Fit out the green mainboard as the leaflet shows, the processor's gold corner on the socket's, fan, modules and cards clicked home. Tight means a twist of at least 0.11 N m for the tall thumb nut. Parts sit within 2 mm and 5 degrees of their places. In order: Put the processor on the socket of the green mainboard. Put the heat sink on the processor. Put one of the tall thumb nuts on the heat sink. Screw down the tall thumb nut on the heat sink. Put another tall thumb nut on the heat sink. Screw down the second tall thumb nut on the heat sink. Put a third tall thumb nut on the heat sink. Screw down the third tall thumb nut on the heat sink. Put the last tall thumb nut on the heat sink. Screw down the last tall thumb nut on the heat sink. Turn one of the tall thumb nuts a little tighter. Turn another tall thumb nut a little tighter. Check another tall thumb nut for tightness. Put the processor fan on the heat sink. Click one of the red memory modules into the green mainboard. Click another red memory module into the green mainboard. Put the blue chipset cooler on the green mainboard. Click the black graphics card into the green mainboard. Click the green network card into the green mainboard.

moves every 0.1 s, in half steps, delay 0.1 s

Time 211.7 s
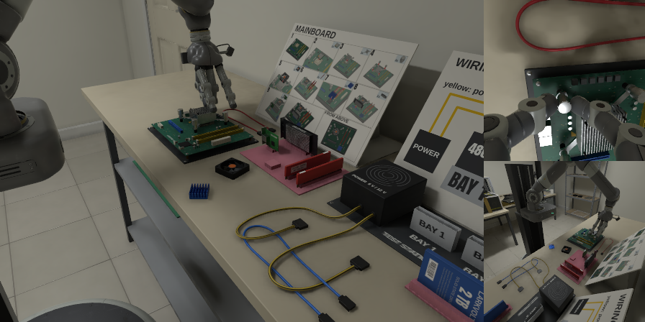C528 R473594518508599485543483412013t500480675i530608670m500516678r470609670e409472469

R497500497500396500500t500497500r500499500
R499498496500392500500r500499500
R499498496500392500500t500499500i500505497m500502500r500509493
R499498498500396500500t500499501i500513490m500500501r500514490
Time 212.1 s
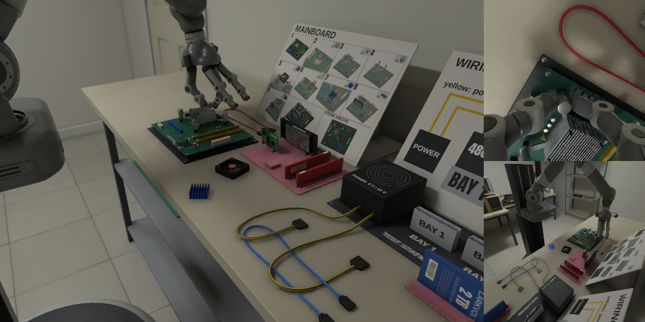C528 R473594517516598493591483463018t500477675i530611667m500519678r470603674e411466461

R501500497500400500500t500503501i500513490m500496501r500523483
R501500497501402502500m500495500
R501500497501420502500t500504500
R501500497501456502500t500502500m500496499
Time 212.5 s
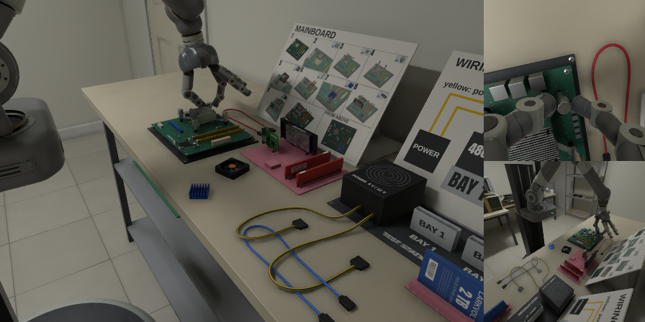C528 R473594517516598507590483540015t500479676i530624658m500517679r470619662e418461451

R500500500500500500500t500504498i500498502m500492497r500499500
R500500500500552500500t500506497i500493506m500488495r500494505
R498500501500586500500i500492506m500489496r500492506
R499498503500598500500t500507498i500492507r500492506
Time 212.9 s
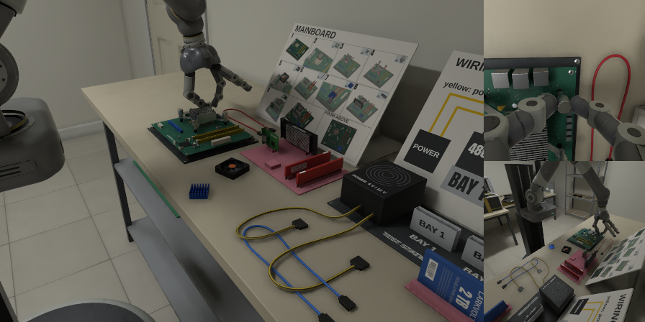C528 R473594517516599507590483541012t500480676i530623659m500515678r470621660e419461451

R499498503500604500500t500506498i500492506r500492506
R499498503500608500500i500492506r500492505
R501498504499608498500i500492506r500492505
R501498504499608498500i500492505r500492505
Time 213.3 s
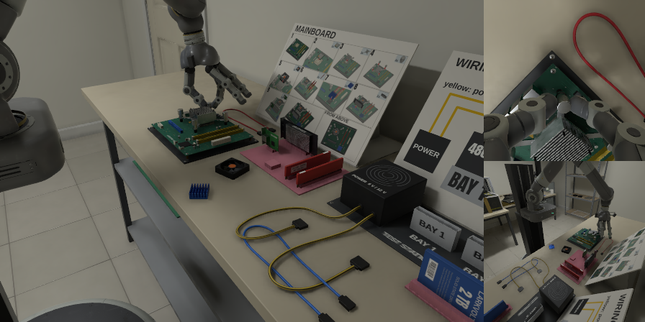C528 R473594517515599494592483464011t500480676i530613667m500515678r470612667e411465461

R503498503499604498500t500505498m500492497e495532534
R503500501500568500500t500502500i500500499m500497499r500501500
R501500502500522500500t500499500i500506496m500501500r500504497
R500498500500464500500t500497500m500502500
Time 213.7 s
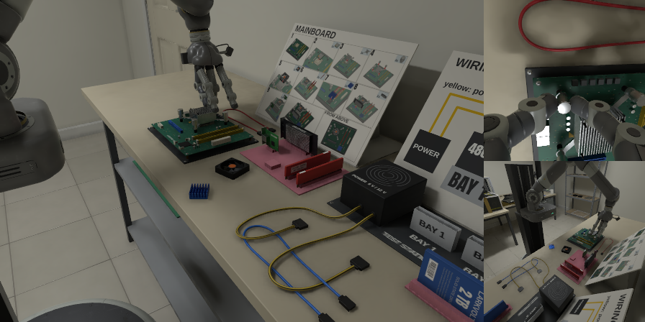C528 R473594517508599485545483413011t500480675i530605671m500515678r470605671e410472468

R499500498500414500500t500496500m500503500r500503498
R499500496500392500500t500496500m500503499
R499500496500390500500t500498500i500502498m500504500r500503498
R498500494500394500500i500505496r500506496
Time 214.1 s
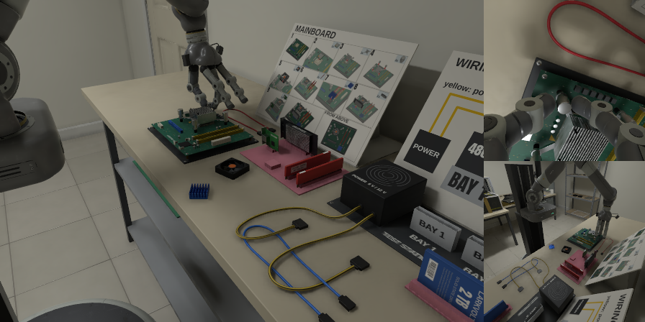C528 R473594518515598491583483448017t500478675i530611668m500518678r470610668e411467463

R499498496500396500500t500501501i500513489m500497500r500514489
R499500496500400500500t500504501m500495500
R501500497501404502500i500509493
R501500497501426502500t500502500m500499500
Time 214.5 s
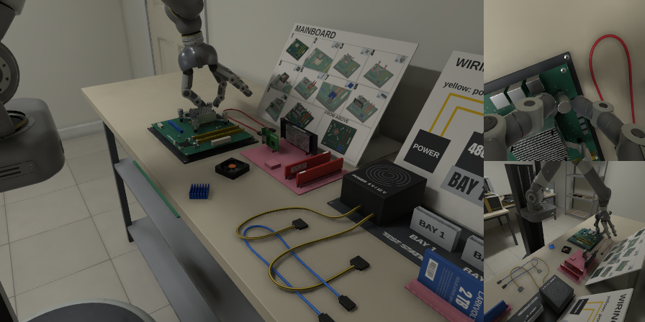C528 R473594517517598504595482525017t500478676i530621660m500518678r470621660e416462453

R502498499501462502500t500502499i500499501m500495498r500500501
R500498500500510500500t500505497i500494505m500491496r500495504
R498500501500560500500t500506497i500492507m500490496r500493506
R499500503500590500500t500507497i500492506m500490496r500492506
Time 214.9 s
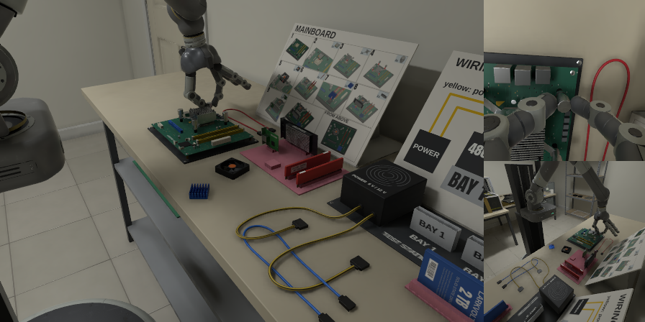C528 R473593517515598509584483552013t500480676i530623659m500516678r470623658e420461449

R499500503500602500500t500506498i500492506r500492506
R499500503500606500500i500492506r500492506
R501498504499608498500i500492505r500492505
R501500504499608498500i500492505r500492505
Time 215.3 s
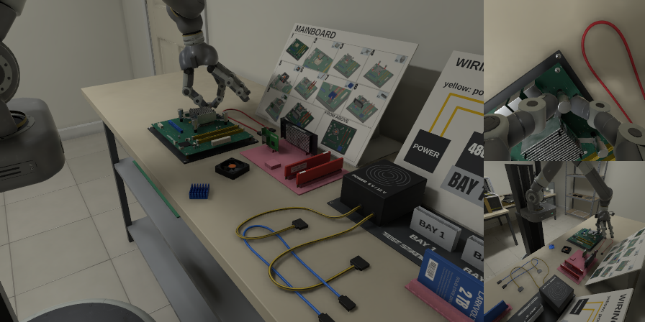C528 R473594517516599497597483480011t500481675i530613666m500515677r470614665e413464459

R503500503499608498500i500492505m500491497r500492505
R503498501500598500500i500492505r500492505
R503498501500558500500i500492505r500492505
Ri500494503r500491504
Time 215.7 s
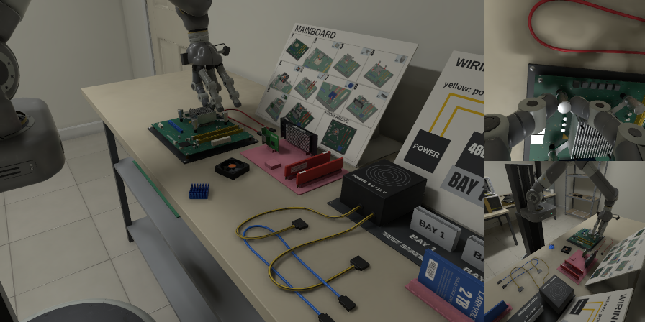C528 R473594517509599486552483416011t500481675i530604672m500515678r470604671e409471468

hold
hold
R500500500500502500500t500504499m500493498r500499501
R500500500500498500500t500501500m500498500r500502500
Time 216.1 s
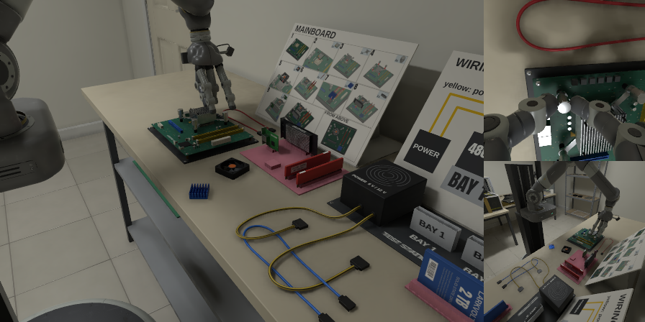C528 R473594517508599485545483412011t500481675i530598675m500515678r470595675e409472469

R500500500500456500500t500499500m500501500r500502499
R499500498500412500500t500498500m500502500
R499500496500394500500t500496500m500503500
R499500496500392500500
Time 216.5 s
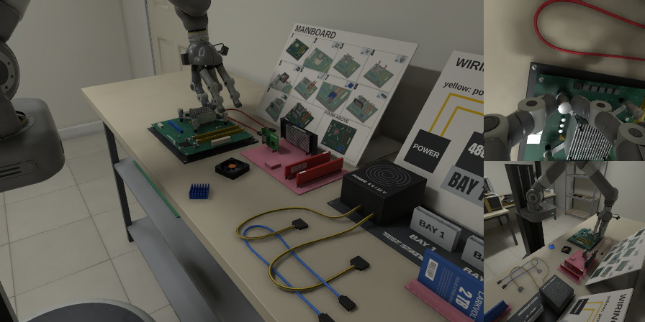C528 R473594518513599488572483433014t500479676i530598675m500517678r470597675e409469466

R499498496500392500500t500497500m500502500
R499498496500396500500t500502501i500525484m500496500r500527482
R499500496500402500500t500504501i500527482
R501500497501404502500
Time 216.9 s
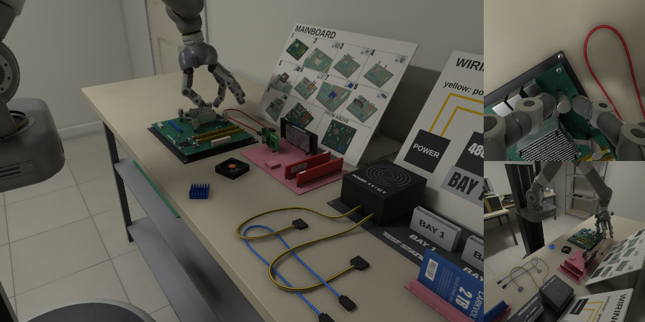C528 R473593517518598501598482508018t500477676i530602673m500519678r470602672e414463456

R501500497501430502500t500501499m500498499
R502498499500468500500t500503498i500501499m500493497r500500501
R500500500500516500500t500505497i500495504m500490496r500496504
R499500503501564502500i500491507r500493506e479504525
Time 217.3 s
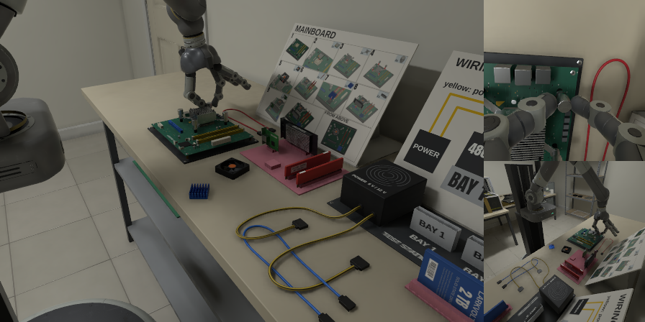C528 R473593517515598510581482556013t500479676i530623659m500516678r470624657e420461449

R499500503500592500500t500505498i500490507r500492506
R499500503500602500500t500506498i500494505m500490496r500492506
R499498503500604500500i500498501r500492506
R501498504499608498500r500492505
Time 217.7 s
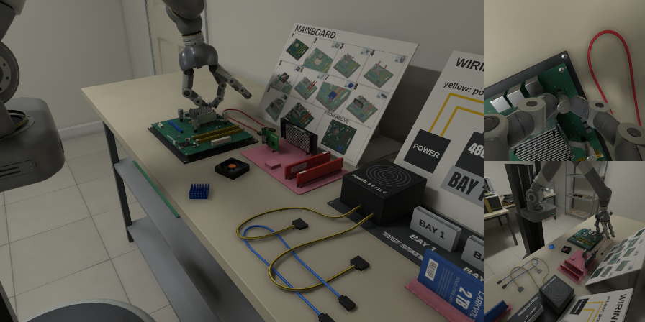C528 R473594517517599500599483499011t500480675i530608670m500515678r470616664e414463457

R501500504499610498500i500499500r500492505
R501500504499608498500i500495503r500492505
R503498501500596500500t500504499i500496502m500494498r500496502
R503498501500556500500t500501500i500501500m500499500r500502499
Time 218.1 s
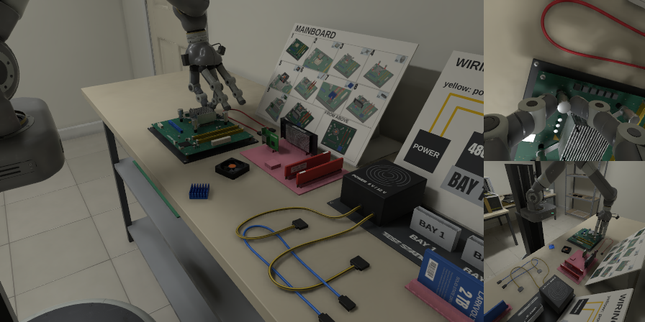C528 R473594517511598487564483425011t500480675i530608670m500515678r470606670e409470467

R501498502500506500500t500499500i500503498m500501500r500505497
R500500500500448500500t500497500m500502500
R499500498500406500500t500496500i500500499m500503500
R499498496500390500500i500504497
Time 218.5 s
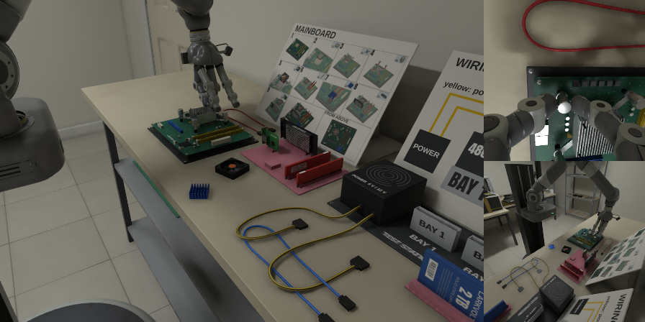C528 R473594518510599486559483421014t500479676i530606671m500517678r470609669e409470468

R499498496500390500500t500499500i500509494m500504500r500503498
R499500496500394500500i500508495r500508495
R499500496500396500500t500504501i500520485m500496500r500515488
R499500496500402500500
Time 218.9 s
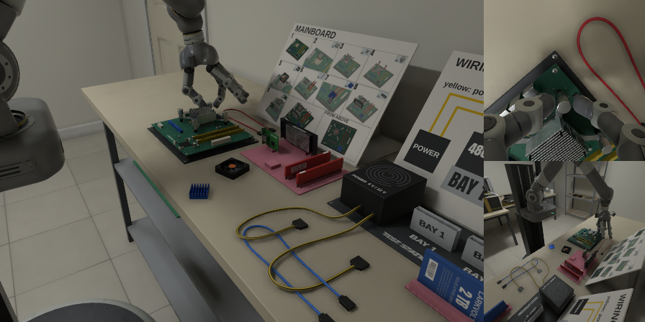C528 R473593517517598498598483493020t500477675i530608670m500521678r470612667e413464458

R501500497501408502500t500504501
R501500497501436502500t500503499m500496499r500505496
Rt500505498i500501499m500492497r500503498
R500500500500528500500t500506497i500495504m500490496r500498502
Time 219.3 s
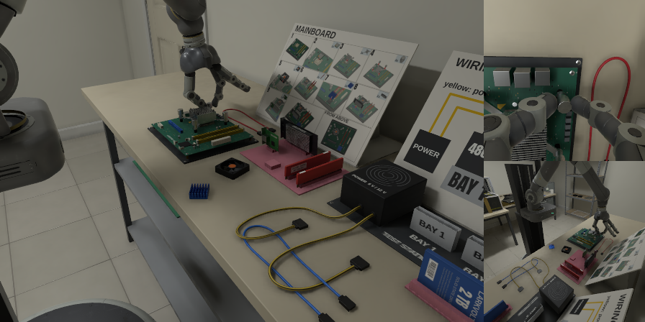C528 R473594517515599509582483555014t500480677i530622659m500517679r470620661e420461449

R501500502500572500500i500491507r500492506
R499500503500594500500t500506497i500491507
R499498503500602500500i500494504m500491496r500492506e468518541
R501498504500604500500t500507498i500498502m500490496r500492505
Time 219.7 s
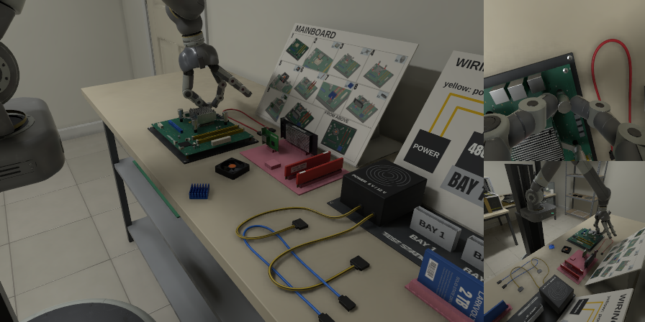C528 R473594517517599502598483514011t500481676i530611668m500516678r470615665e415462455

R501498504499606498500i500499500r500492505
R501498502499608498500i500501499r500492505
R503500501499610498500i500499500r500492505
R503498501500590500500t500504499m500494498r500497502
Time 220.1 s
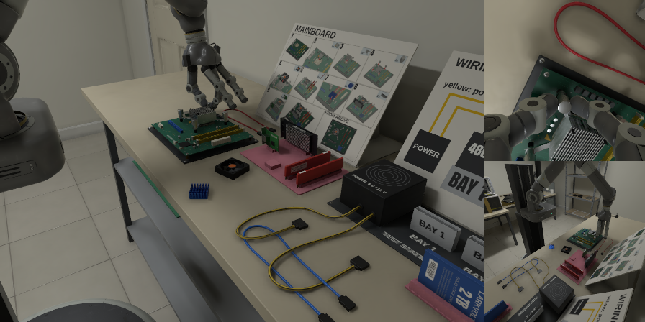C528 R473594517513599489576483438011t500481676i530607670m500515678r470606671e410468465

R503498501500546500500t500501500i500500501m500499500r500503498
R502500499500492500500t500498500m500501500
R499500498499436498500t500497500m500502500
R499500496499400498500t500496499m500504499
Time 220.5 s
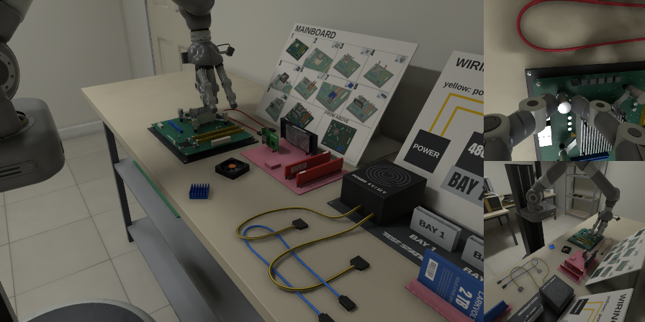C528 R473594518508599485549483414013t500480676i530607670m500517679r470605671e409472468

R499498496500390500500t500496500r500501499
R499498496500392500500
R499500496500394500500t500499500i500503498m500502500r500504498
R497500499501398502500t500505500i500517486m500496500r500518487
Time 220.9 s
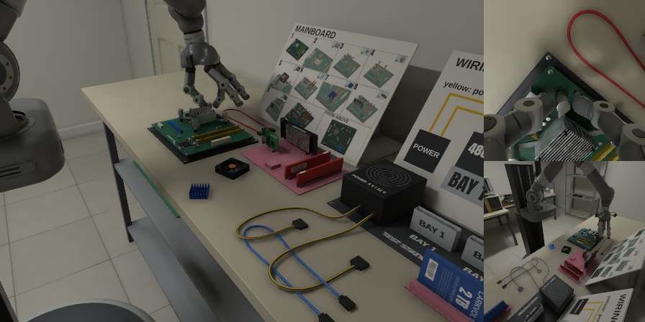C528 R473594517517598496595482476020t500477676i530607671m500520678r470607670e412465460

R499500498501402502500
R501500497500412500500
R501500497500444500500t500501500i500506495m500499500r500504496
R502500499501484502500t500502498i500499501m500496498r500499500
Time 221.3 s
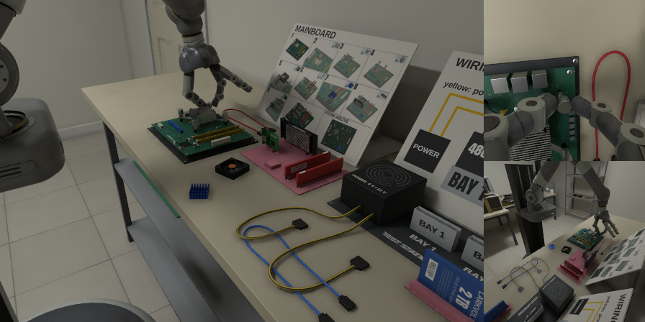C528 R473594517516598508586482549014t500480676i530622658m500517678r470623658e419461450

R500500500501536502500t500505498i500495504m500492497r500494505
R500500500500578500500i500493506r500492506
R499500503500598500500t500506498i500492506m500492497r500492506
R499500504500604500500i500492506r500492506
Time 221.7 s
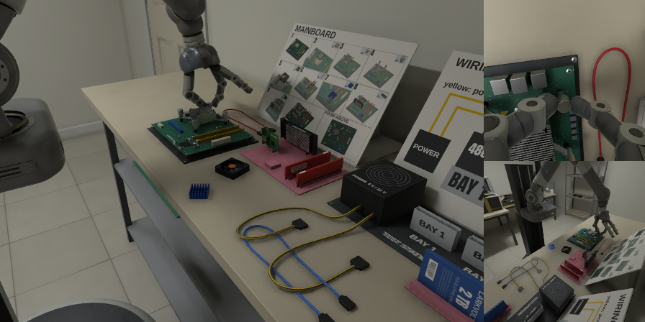C528 R473594517516599505594483530012t500480675i530620660m500516677r470620661e417461453

R501500504499606498500i500492506r500492505
R501500504499608498500i500492505r500492505
R503500503499608498500i500492505r500492505e488532543
R503500501500608500500i500492505r500492504
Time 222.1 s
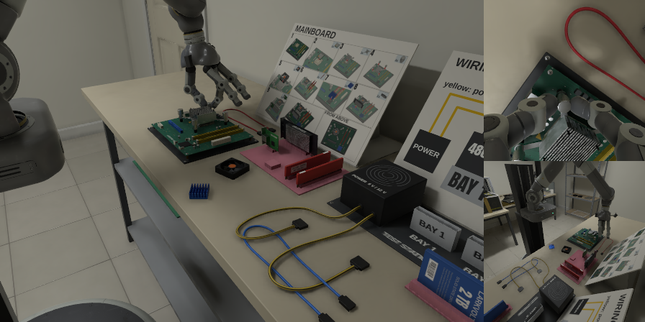C528 R473594517515599492586483451012t500481675i530611667m500516677r470610668e410467463

R502500499500582500500t500503499i500499501m500496499r500498501
R502500499498538501500t500499500i500505497m500501500r500504497
R500500500500480500500t500498500m500502500
R499500498500426500500t500497500m500503500
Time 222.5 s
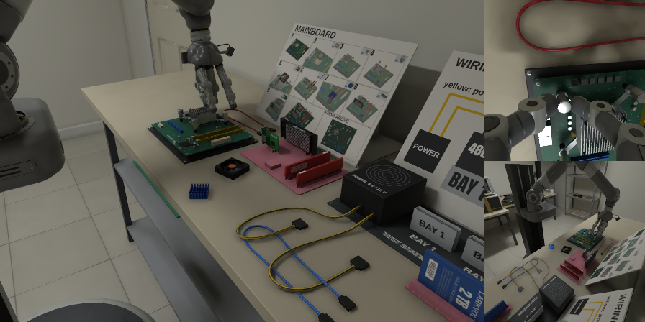C528 R473593517508599485543483412013t500480675i530607670m500516677r470605670e409472469

R499498496500398500500
R499500496500390500500
R499500496500392500500i500501499r500502499
R499498498500396500500i500506496m500501500r500506497
